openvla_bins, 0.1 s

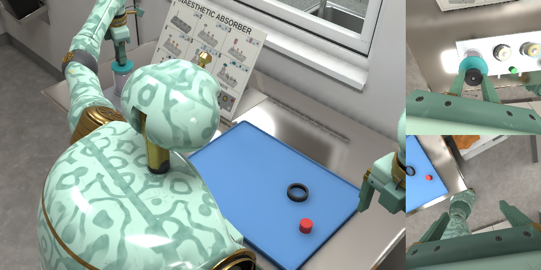R 311 153 785, 0 76 65, 55 55 -63, 110. L -264 -252 1537, 0 76 66, 41 60 -69, 34. Base. Camera 993, 0 -75 -66

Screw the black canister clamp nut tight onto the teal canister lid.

128 128 128 128 128 128 255 128 128 128 128 128 128 109 128 128 128
